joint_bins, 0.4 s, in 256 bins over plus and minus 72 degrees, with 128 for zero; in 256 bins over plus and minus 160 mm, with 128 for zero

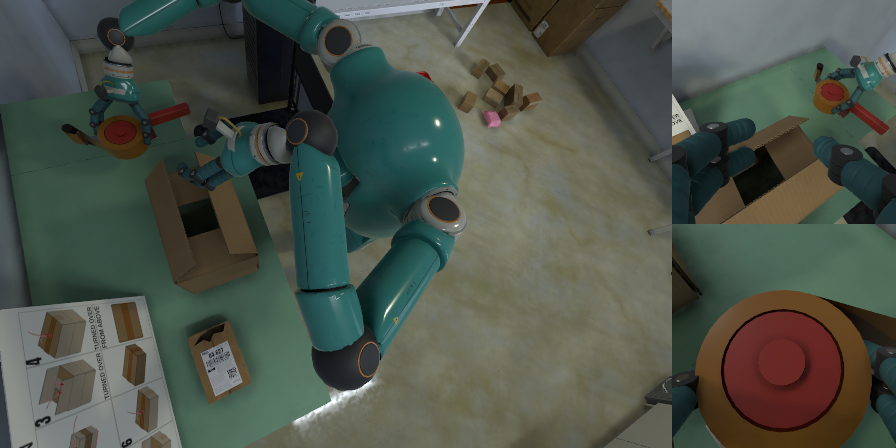R joints 73 76 -71 76 129 -50 29, 593 -328 113, 34 55 -77, 86 -52 1, 99, tips 0 -59 146, 12 57 147, -12 57 147. L joints 108 53 -48 127 73 -84 156, 428 -18 421, 64 -45 -62, -56 -83 1, 41, tips 0 30 146, 12 -29 147, -12 -29 146. Torso joints 467. Base. Camera 416 304 931, -31 -23 -92, -90 39 21

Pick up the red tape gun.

145 136 126 134 127 117 144 170 128 128 128 128 128 128 128 128 128 130 123 126 126 125 127 130 84 128 128 128 128 128 128 128 128 128 128 128 128 128
